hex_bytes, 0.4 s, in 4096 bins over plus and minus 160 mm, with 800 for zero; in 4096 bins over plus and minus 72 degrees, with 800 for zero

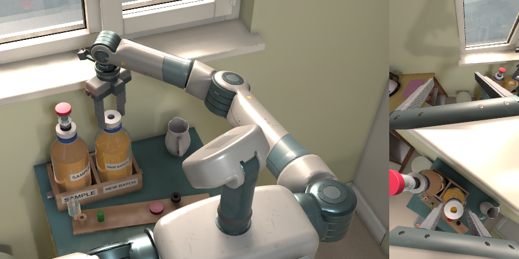R -182 1319 1315, 0 100 0, 66 0 75, 66. L -512 974 941, -43 59 69, 87 5 49, 128. Base. Camera 1598, 3 72 69, 100 -5 0

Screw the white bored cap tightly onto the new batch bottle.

7FD7F57F98037FD2E27BD800800800800800800000800800800
